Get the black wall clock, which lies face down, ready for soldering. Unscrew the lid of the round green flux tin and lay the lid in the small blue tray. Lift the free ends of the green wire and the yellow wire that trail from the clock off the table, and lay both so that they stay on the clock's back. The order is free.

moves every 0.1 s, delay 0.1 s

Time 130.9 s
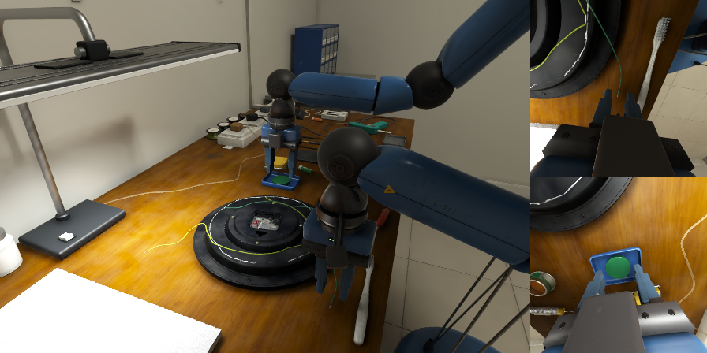C527 R509598448500600500409500542053e586537426 L526602345500600500590500457026e597555312

R500474500 L501510500
R500484500
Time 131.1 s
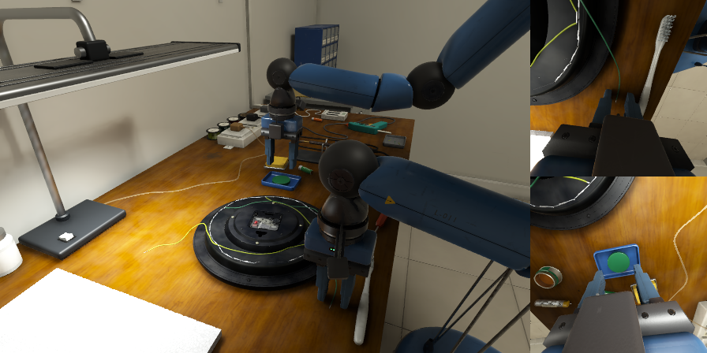C527 R509592448500600500409500542053e586537426 L527606345500600500591500457026e598555311

R500495500 L500501500
hold
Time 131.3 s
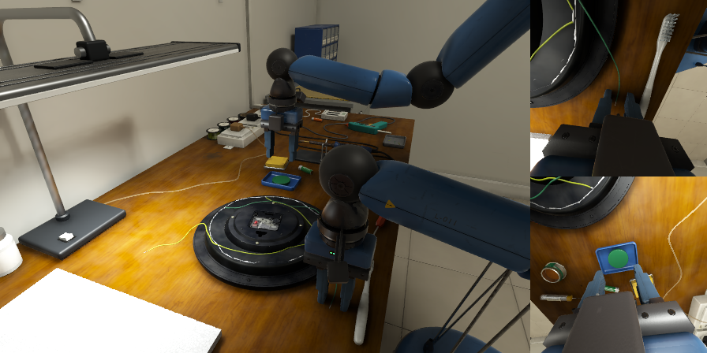C527 R509588448500600500409500542053e586537426 L527607345500600500590500457026e598555311

L500500500500500500474
hold
hold
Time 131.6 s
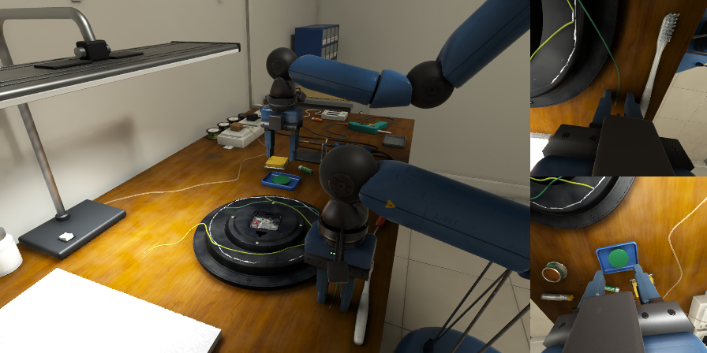C527 R509588448500600500409500542053e586537426 L527607345500600500591500457026e598555311

hold
hold
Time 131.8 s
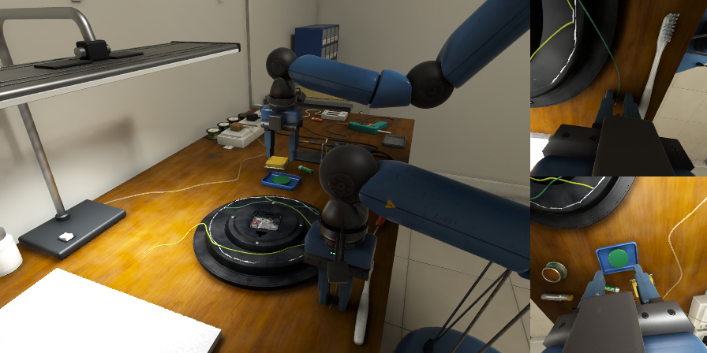C527 R509588448500600500409500542053e586537426 L527607345500600500590500457013e598555311

hold
hold
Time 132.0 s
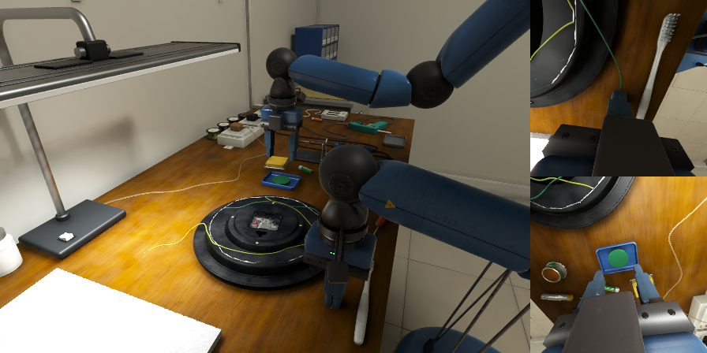C527 R509588448500600500409500542053e586537426 L527607345500600500590500457001e598555311

hold
L498479505500498500500
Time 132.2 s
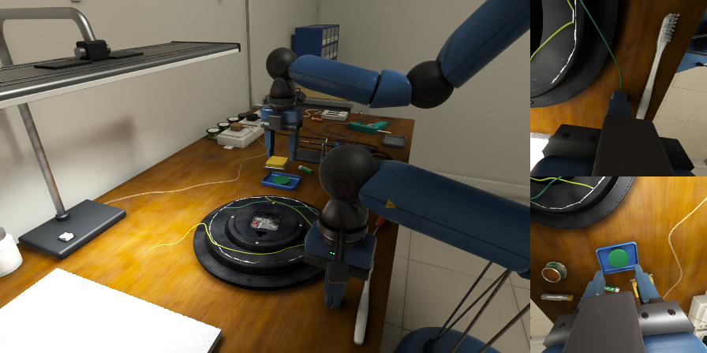C527 R509588448500600500409500542053e586537426 L527607345500600500590500457000e598555311

L492460509500495500500
L476465511500490500500
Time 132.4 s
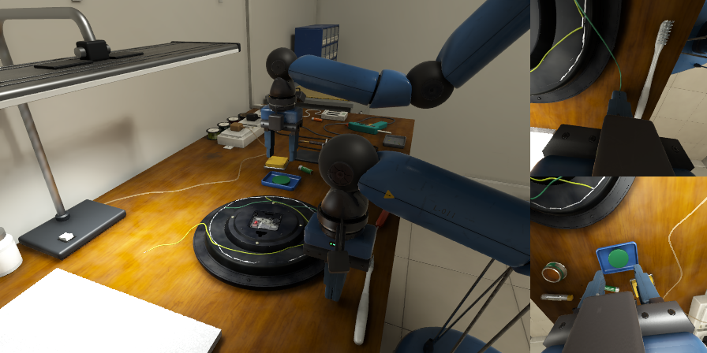C527 R509588448500600500409500542053e586537426 L526601347500600500591500459000e598555312

L460480513500486500500
L452490516500485500500
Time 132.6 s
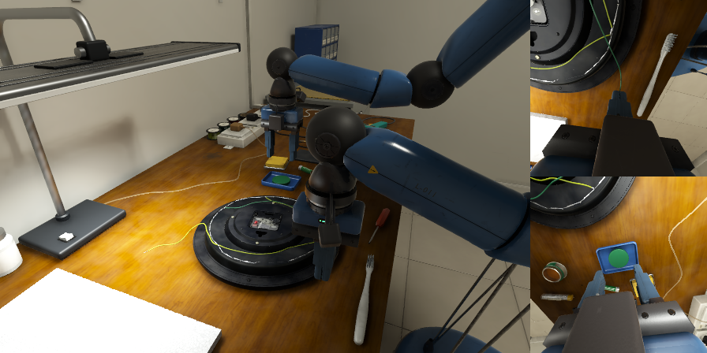C527 R509587448500600500409500542053e586537426 L520594349500600500595500468000e592555315

L451495519501485500500
L452498522504484500500
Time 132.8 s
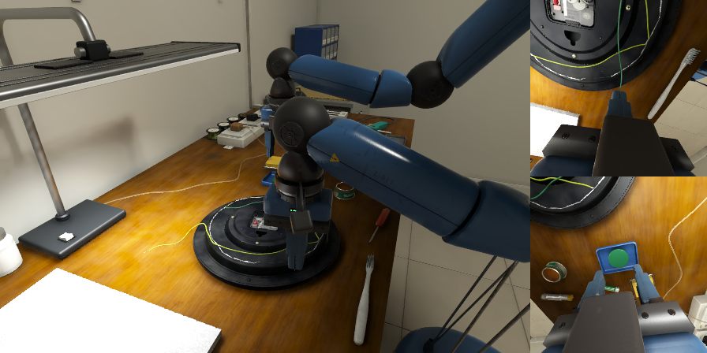C527 R509588448500600500409500542053e586537426 L509593353500600500598500479000e581554319

L454498524507483500500
L456498528508483500500
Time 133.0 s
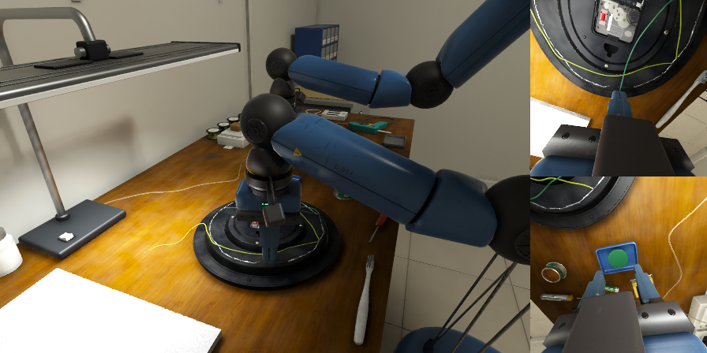C527 R509588448500600500409500542053e586537426 L498592359501600504600500491000e572552324

L459498534509484501500
L468499541510483502500
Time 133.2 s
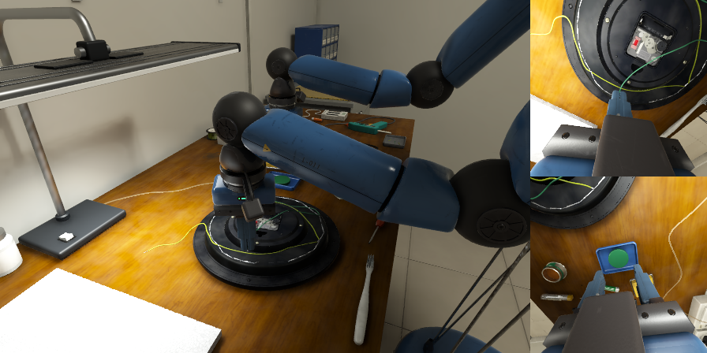C527 R509588448500600500409500542053e586537426 L489592366500600510600499504000e563549327

L481500546510483502500
L504500545509483503500
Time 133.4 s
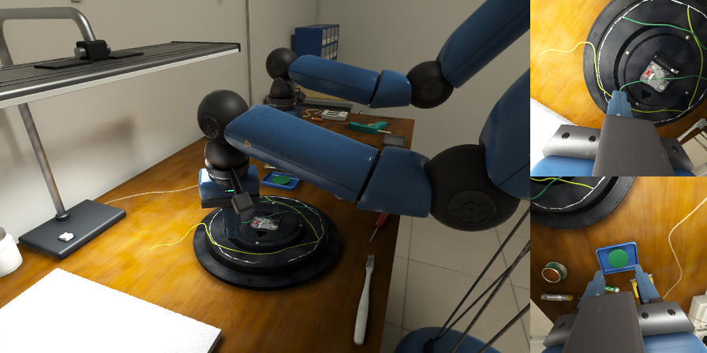C527 R509588448500600500409500542053e586537426 L483592375498599517599499517000e557545331

L526500540509484504500
L539502533509484504500
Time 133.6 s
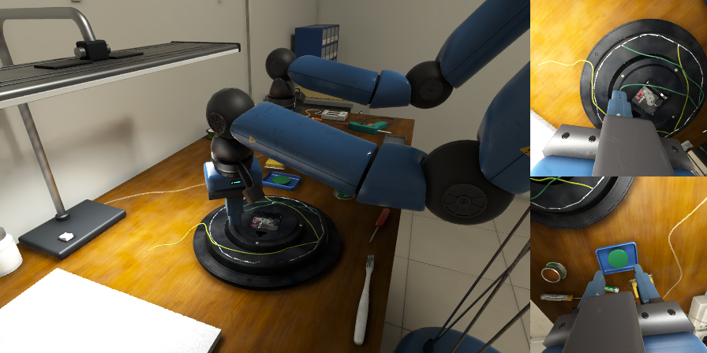C527 R509588448500600500409500542053e586537426 L485592385493597522596500530000e557545333

L542503527508486504500
L536503520506492503500
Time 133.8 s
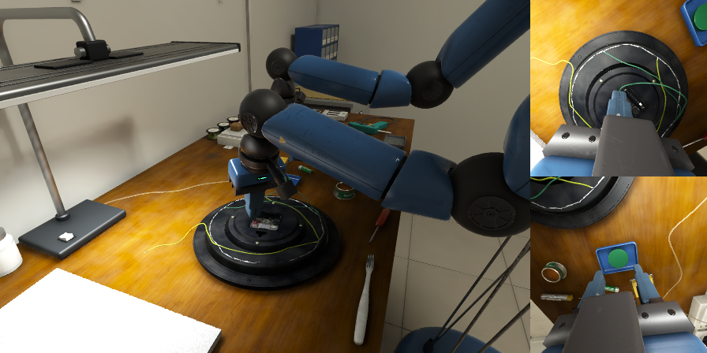C527 R509588448500600500409500542053e586537426 L495593391487595527591500541000e565549332

L526503511503497501500
L505501495
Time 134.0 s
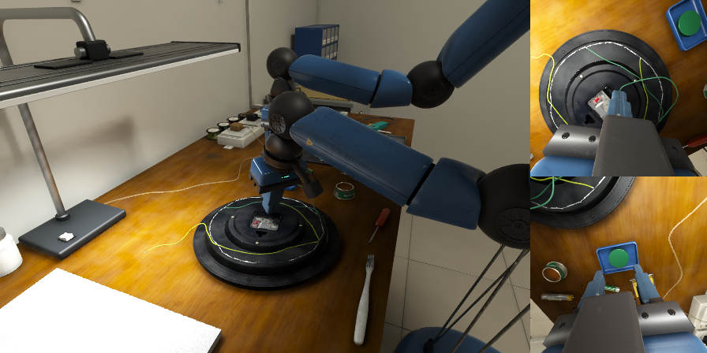C527 R509587448500600500409500542053e586537426 L502593395484594530589500545000e573551330

L487499480500500500538
L479498473
